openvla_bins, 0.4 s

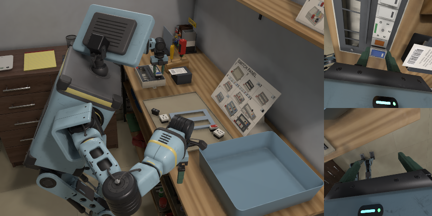R 58 233 1100, -4 81 59, 13 59 -80, 110. L -23 -239 1928, -5 80 59, 96 -14 26, 44. Base. Camera 1027, 4 -81 -59

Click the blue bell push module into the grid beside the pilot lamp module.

128 128 128 128 128 128 255 127 139 136 128 128 127 79 128 128 128
